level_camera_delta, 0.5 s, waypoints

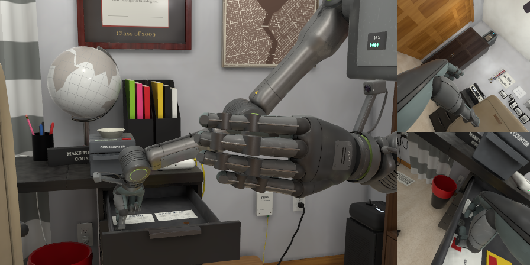R -234 471 1224, -9 100 0, -24 -2 97, 14, tips 20 33 128, 20 79 130, 8 52 88, -12 48 79, -26 46 71. L 33 74 522, -96 -8 28, 27 14 95, 114, tips 18 13 147, 25 -124 148, 5 -124 149, -15 -125 145, -33 -123 122. Camera 482, 0 15 99, 100 0 0

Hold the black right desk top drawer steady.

R498516505500500500501i500500500m500500500r500500499l501500500 L500500500500500500500
